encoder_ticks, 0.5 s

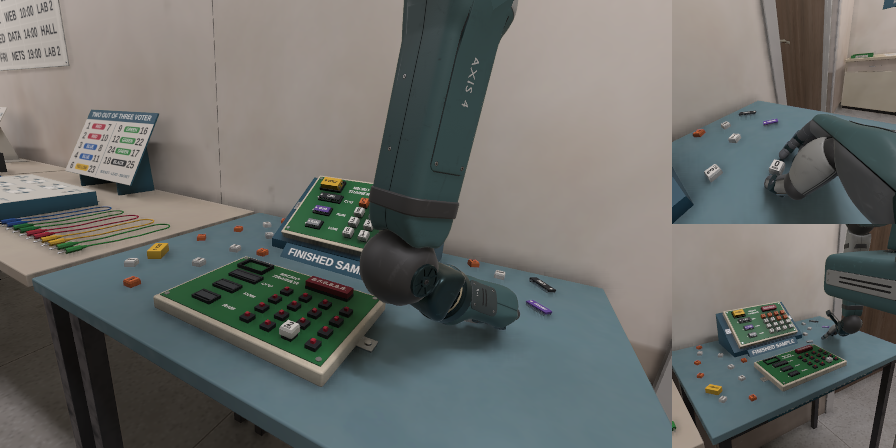R joints 27 88 100 -65 61, 544 -202 14, 70 24 -68, 33 -95 0, 18, tips 15 24 125, 15 70 126, 7 44 74. Torso joints 842. Base. Camera 63 -249 272, 82 50 -29, 53 -85 5
2351,3050,3184,1304,2742,18,15,24,125,15,70,126,7,44,74,842,0,0,2048

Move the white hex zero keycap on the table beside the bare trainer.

2352,3052,3185,1295,2749,0,15,34,125,16,57,126,7,44,74,842,0,0,2048
